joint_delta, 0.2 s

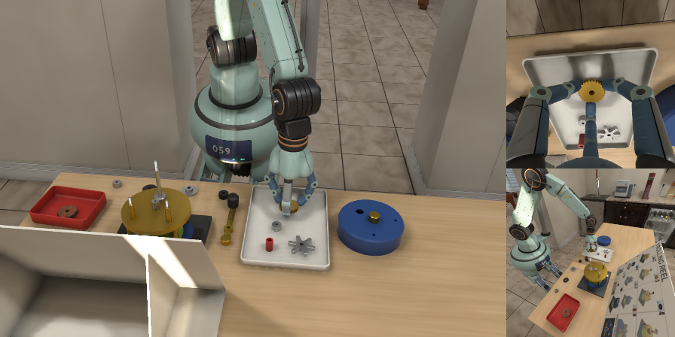R joints -30 23 105 -9 43 -26, 398 238 18, 0 -1 -100, 47 88 -1, 37, tips 0 -25 146, 24 14 146, -23 14 146. Torso joints 158. Base. Camera 1197 334 661, -80 -18 -57, -22 98 0

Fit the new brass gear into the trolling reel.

R500496499501506499484t500508496i490494497m510494496
